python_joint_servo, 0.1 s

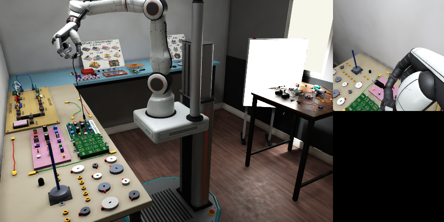R joints 41 -4 100 -99 -107 160, 459 -98 1255, -15 47 -87, 94 33 1, 0, tips 25 57 155, 27 74 157, 10 64 89, -14 61 79, -31 59 72. Torso joints 529. Base. Camera 642 1226 1516, -41 -82 -39, -89 46 -2
arm.servo_j([0.722, -0.076, 1.752, -1.729, -1.875, 2.796])
arm.gripper.move(0.000)
arm.move_thumb(0.025, 0.057, 0.155)
arm.move_index(0.027, 0.074, 0.157)
arm.move_middle(0.010, 0.064, 0.089)
arm.move_ring(-0.014, 0.061, 0.079)
arm.move_little(-0.031, 0.059, 0.072)
torso.move(0.529)
base.move(0.000, 0.000, 0.000)

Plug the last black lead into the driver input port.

arm.servo_j([0.747, -0.092, 1.770, -1.722, -1.917, 2.803])
arm.move_thumb(0.027, 0.075, 0.145)
arm.move_index(0.030, 0.057, 0.146)
arm.move_little(-0.030, 0.059, 0.072)
